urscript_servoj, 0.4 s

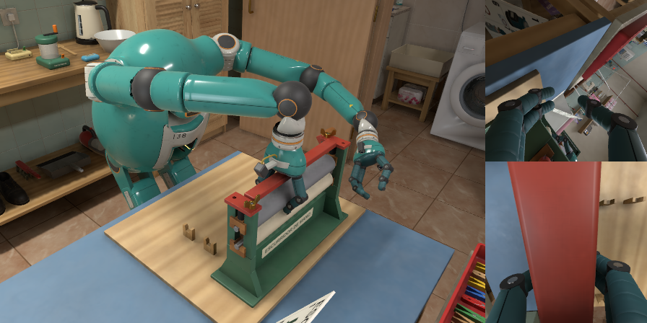R joints 125 44 -92 41 -71 95 23, 665 -208 158, -1 0 -100, -100 0 1, 21, tips 0 -19 145, 12 19 146, -12 19 146. L joints 86 53 -60 66 -49 29 -15, 744 100 75, 54 -75 -37, 71 17 68, 34, tips 0 26 146, 12 -25 147, -12 -25 147. Torso joints 408. Base. Camera 1033 -766 671, -55 65 -53, 75 66 3
servoj([2.1738, 0.7705, -1.6037, 0.7151, -1.2310, 1.6612, 0.4030]) # right
rq_move(212) # right
set_thumb([0.000, -0.019, 0.145]) # right
set_index([0.012, 0.019, 0.146]) # right
set_middle([-0.012, 0.019, 0.146]) # right
servoj([1.4963, 0.9311, -1.0495, 1.1578, -0.8615, 0.4983, -0.2577]) # left
rq_move(186) # left
set_thumb([0.000, 0.026, 0.146]) # left
set_index([0.012, -0.025, 0.147]) # left
set_middle([-0.012, -0.025, 0.147]) # left
set_torso([0.408])
set_base([0.000, 0.000, 0.0000])

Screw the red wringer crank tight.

servoj([2.1733, 0.7753, -1.6042, 0.7268, -1.2331, 1.6533, 0.4101]) # right
rq_move(243) # right
set_thumb([0.000, -0.009, 0.141]) # right
set_index([0.012, 0.010, 0.143]) # right
set_middle([-0.012, 0.011, 0.144]) # right
servoj([1.7121, 0.9644, -1.1014, 1.0951, -0.8923, 0.6031, -0.0949]) # left
set_base([0.000, 0.000, -0.0002])
